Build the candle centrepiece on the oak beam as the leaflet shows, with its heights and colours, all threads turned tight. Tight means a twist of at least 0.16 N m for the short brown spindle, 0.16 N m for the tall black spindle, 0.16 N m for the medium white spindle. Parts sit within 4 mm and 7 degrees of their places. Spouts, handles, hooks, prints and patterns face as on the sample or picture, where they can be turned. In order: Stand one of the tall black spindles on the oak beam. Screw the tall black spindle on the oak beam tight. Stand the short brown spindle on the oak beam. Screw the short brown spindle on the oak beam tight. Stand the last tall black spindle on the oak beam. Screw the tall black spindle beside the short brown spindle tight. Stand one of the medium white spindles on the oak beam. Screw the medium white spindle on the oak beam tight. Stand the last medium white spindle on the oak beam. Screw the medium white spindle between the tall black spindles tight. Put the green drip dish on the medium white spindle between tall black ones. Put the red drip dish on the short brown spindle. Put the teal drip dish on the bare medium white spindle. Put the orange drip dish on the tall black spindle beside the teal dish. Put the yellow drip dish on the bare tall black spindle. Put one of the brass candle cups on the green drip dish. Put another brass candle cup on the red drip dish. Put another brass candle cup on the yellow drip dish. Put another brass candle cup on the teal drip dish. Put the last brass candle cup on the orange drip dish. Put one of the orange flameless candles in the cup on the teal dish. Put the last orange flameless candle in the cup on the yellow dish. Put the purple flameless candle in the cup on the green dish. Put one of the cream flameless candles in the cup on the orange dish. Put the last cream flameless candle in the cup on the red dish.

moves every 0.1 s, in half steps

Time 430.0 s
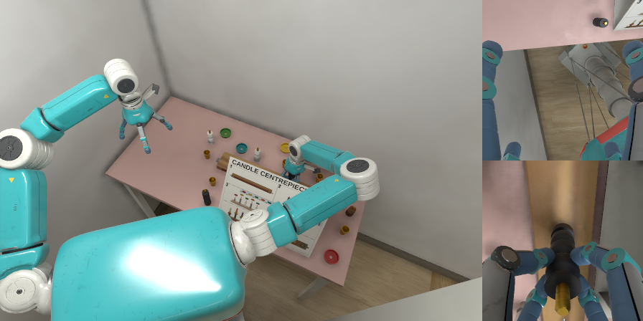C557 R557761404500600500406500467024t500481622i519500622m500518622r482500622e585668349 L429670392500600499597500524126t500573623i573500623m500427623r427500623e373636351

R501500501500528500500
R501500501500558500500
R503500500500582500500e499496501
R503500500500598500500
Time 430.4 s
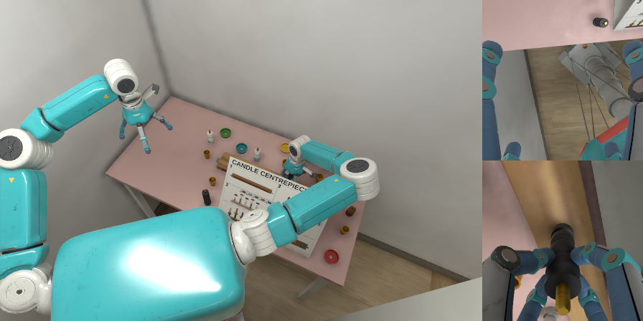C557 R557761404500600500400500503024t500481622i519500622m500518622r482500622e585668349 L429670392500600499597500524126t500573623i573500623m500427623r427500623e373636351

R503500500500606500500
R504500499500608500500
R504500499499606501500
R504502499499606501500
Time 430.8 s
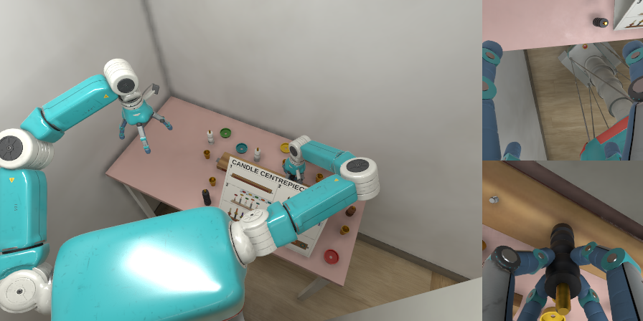C557 R557761404500600501425499566024t500481622i519500623m500518622r482500622e585668349 L429670392500600499597500524126t500573623i573500623m500427623r427500623e373636351

R503502497499606499500r526500485
R503500497499608499500
R503502497499608501500
R501502496499608501500e499494501
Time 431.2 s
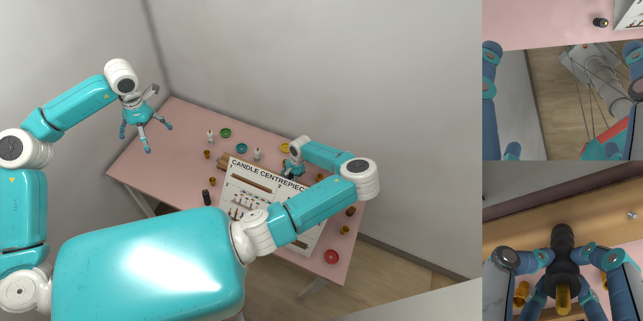C557 R557762404500600500503500600024t500481622i519500622m500518622r482500622e585668348 L429670392500600499597500524126t500573623i573500623m500427623r427500623e373636351

R501500496500608500500
R501502496497608500500
R501502496499608501500
R500502494499608501500
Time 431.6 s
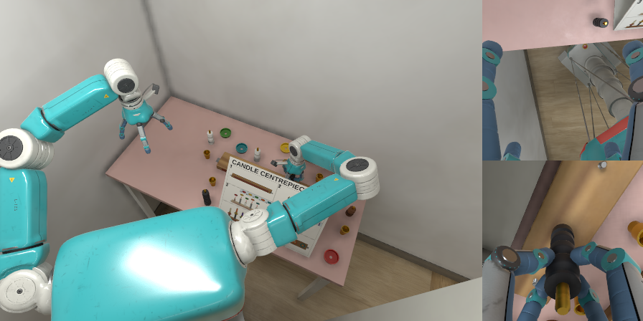C557 R557762404500600500574500567024t500481622i519500622m500518622r482500622e585668349 L429670392500600499597500524126t500573623i573500623m500427623r427500623e373636351

R500502494499606501500
R499502496497608500500
R499502496497608500500
R499502496500606500500
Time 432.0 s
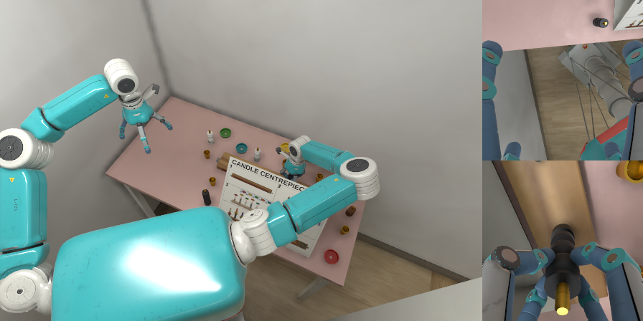C557 R557762403500600500600500495024t500481622i519500622m500518622r482500622e585668349 L429670392500600499597500524126t500573623i573500623m500427623r427500623e373636351

R497502497500606500500
R497502497499600501500
R497502497499564501500
R497502497500524500500
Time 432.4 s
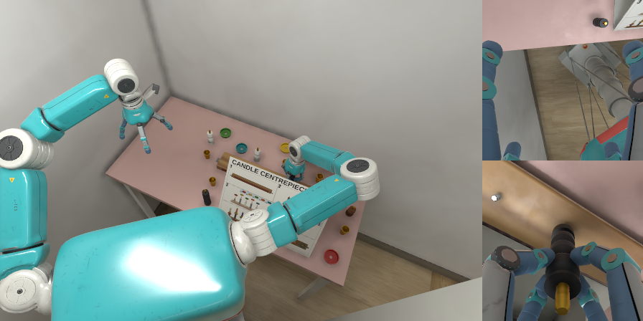C557 R557762403500600500578500437024t500481622i519500622m500518622r482500622e585668349 L429670392500600499597500524126t500573623i573500623m500427623r427500623e373636351

hold
hold
R499500499499498501500t500513493i478500488m500479489r520500489
R500498497499496501500t500505498i492500497m500492497r507500497
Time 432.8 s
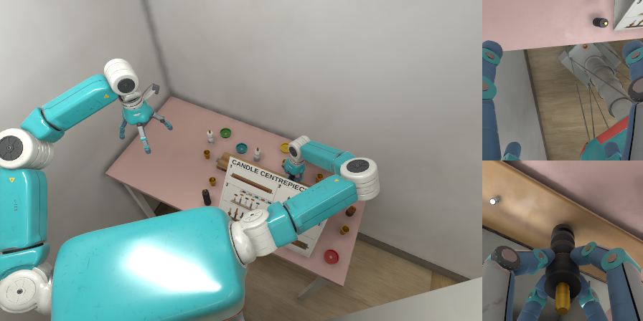C557 R557762403500600500575500434024t500481622i519500623m500518622r482500622e585668349 L429670392500600499597500524126t500573623i573500623m500427623r427500623e373636351

R500498497500488500500t500499500i501500500m500501500r499500500
R500498500500472500500t500498500i502500500m500502500r498500500
R500496500500438500500t500497500i503500500m500503500r497500500e499492501
R501496499500406500500t500497500m500503500
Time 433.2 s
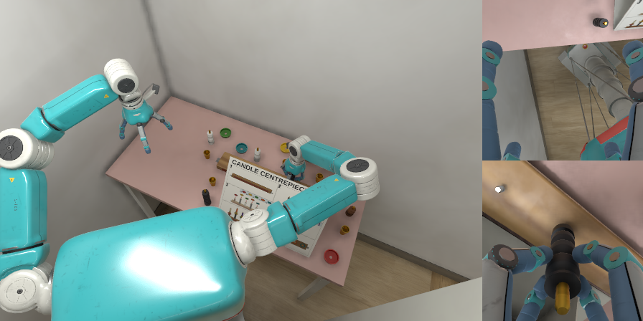C557 R557762403500600500589500454029t500478622i522500623m500521623r479500623e585668349 L429670392500600499597500524126t500573623i573500623m500427623r427500623e373636351

R500494500501394501500i502500500r498500500
R501496499501390501500t500499500i503500500m500503500r498500500
R501496499501388499500t500499500r497500500
R501498499501388499500m500502500
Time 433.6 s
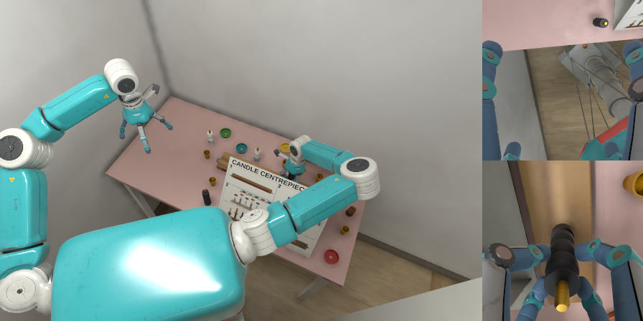C557 R557761404500600500594500533034t500476622i524500623m500524623r477500623e585668349 L429670392500600499597500524126t500573623i573500623m500427623r427500623e373636351

R500498500500390500500t500499500m500502500
R500498500500390500500i501500500
R500498497500388500500t500499500
R500498497500388500500t500499500
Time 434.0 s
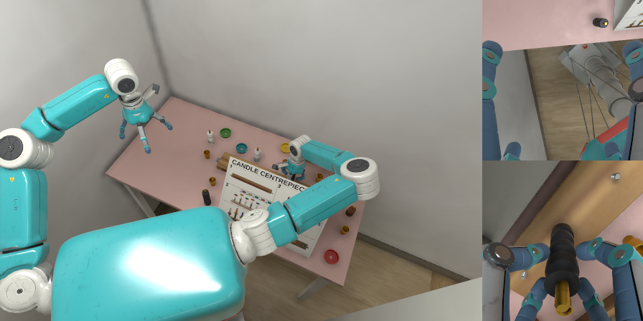C557 R557761404500600500539500592037t500475622i525500623m500526623r475500623e585668349 L429670392500600499597500524126t500573623i573500623m500427623r427500623e373636351

R499498499501390501500t500499500e499494501
R500496500503390500500t500499500
R501496499501388499500t500500501
R501498499500390500500
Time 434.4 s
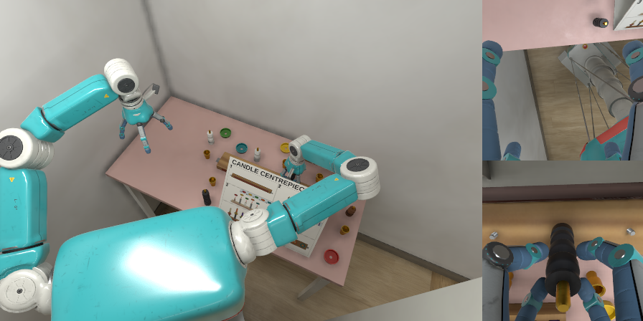C557 R557761404500600500459500591038t500474623i526500623m500526623r475500623e585667349 L429670392500600499597500524126t500573623i573500623m500427623r427500623e373636351

R501498499500390500500
R499498499501390499500
R499498499501390499500
R500498497500388500500
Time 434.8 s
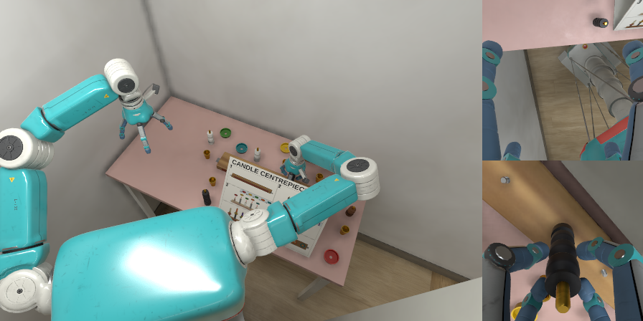C557 R557761404500600500405500532038t500475623i526500623m500526623r475500623e585668349 L429670392500600499597500524126t500573623i573500623m500427623r427500623e373636351

R501498499500388500500
R500496500500390500500
R500496500501390501500
R500498497501390501500e499496501
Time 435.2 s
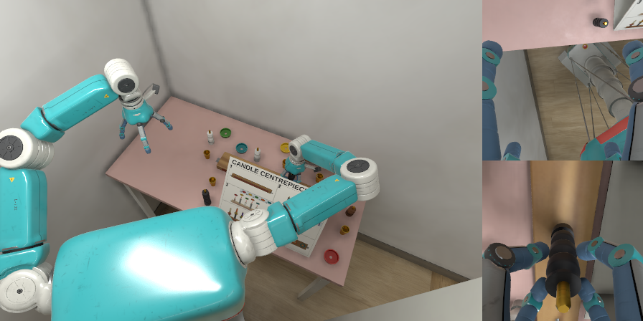C557 R557761404500600500408500461038t500475623i526500623m500526623r475500623e585668348 L429670392500600499597500524126t500573623i573500623m500427623r427500623e373636351

R501498499501388499500
R500496500501388499500
R500498497500390500500
R500498497500398500500
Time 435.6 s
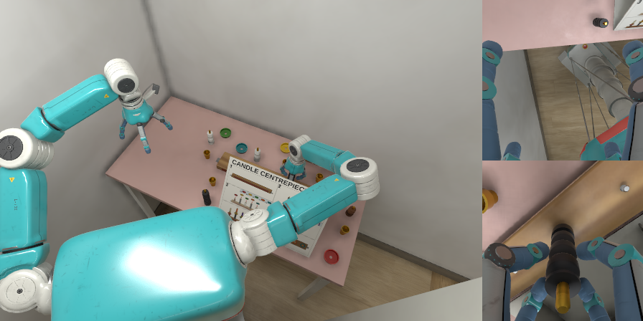C557 R557761404500600500477500403038t500475623i526500623m500526623r475500623e585668349 L429670392500600499597500524126t500573623i573500623m500427623r427500623e373636351

R501498499501436501500
R500498500501476501500
hold
hold
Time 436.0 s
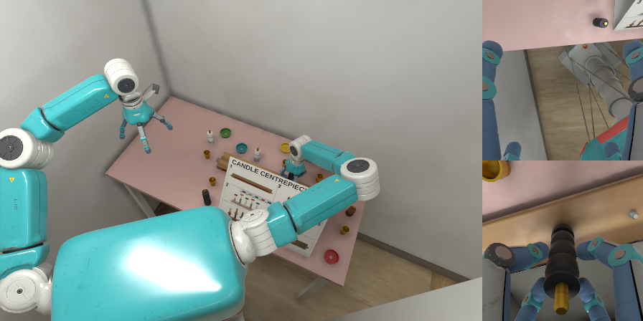C557 R557761404499600500506500400038t500475623i526500623m500526623r475500623e585668348 L429670392500600499597500524126t500573623i573500623m500427623r427500623e373636351

Rt500505500i496500500m500497500r503500500
R500496497500504500500i495500500m500496500r504500500
R500496497500514500500t500506500
R501496499500528500500t500506500i495500500m500496500r504500500
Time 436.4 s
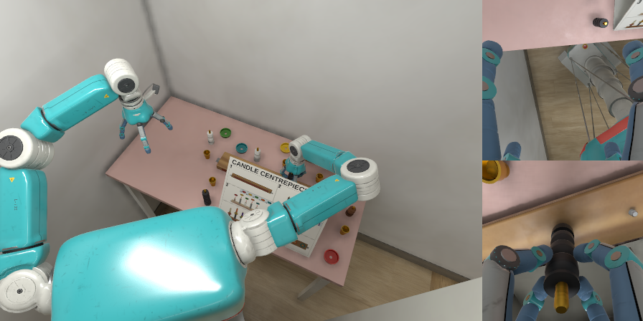C557 R557761403499600500501500400031t500479624i522500623m500523623r478500623e585668348 L429670392500600499597500524126t500573623i573500623m500427623r427500623e373636351

R501498499500560500500t500501499i495500500m500496500r504500500
R501498499499592499500t500500499i495500500m500496500r504500500
R500498497499608499500t500505498i495500498m500496498r504500498e497498506
R499498499500612500500t500514495i485500492m500485493r515500493
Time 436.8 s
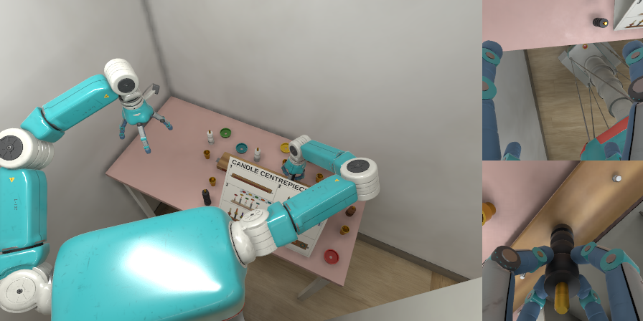C557 R557761403500600500453500412028t500480623i519500624m500521623r479500624e585668349 L429670392500600499597500524126t500573623i573500623m500427623r427500623e373636351

R500498500500610500500t500520490i476500485m500476486r525500485
R500498500500610500500t500521488i473500483m500473484r528500483
R499498499500612500500
R499496499500612500500
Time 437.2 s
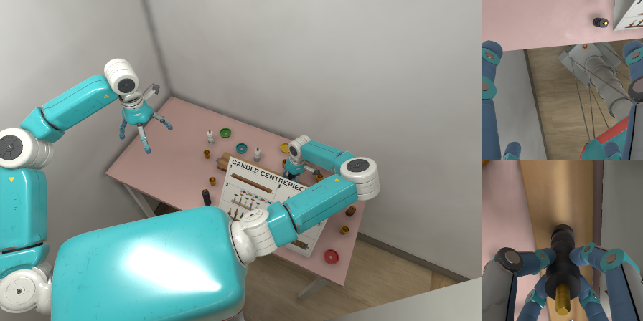C557 R557761403500600500401500485024t500482623i518500623m500519622r481500622e585668349 L429670392500600499597500524126t500573623i573500623m500427623r427500623e373636351

R500496500499612501500t500520489r526500484
R500496500500612503500
R500496500500612500500
R500496500500610500500e497494503
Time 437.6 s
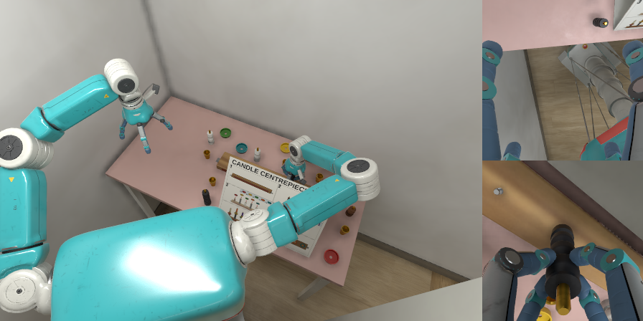C557 R557761403500600500422500563024t500482623i518500623m500519622r481500622e585668348 L429670392500600499597500524126t500573623i573500623m500427623r427500623e373636351

R500496500500612500500
R501496501500612500500
R501496501500612500500
R503496500500612500500
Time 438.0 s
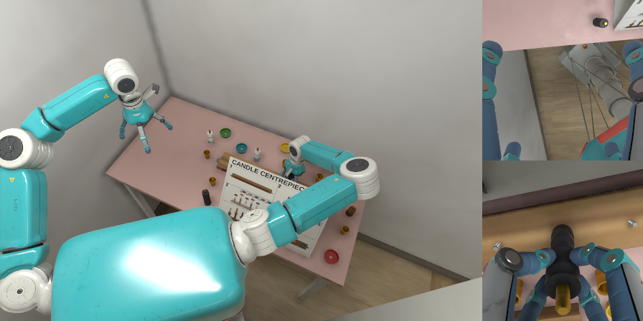C557 R557761403500600500494500600024t500482623i518500623m500519622r481500622e585668349 L429670392500600499597500524126t500573623i573500623m500427623r427500623e373636351

R503496500500612500500
R503496500500610500500
R503496500500610500500
R503498500500612500500
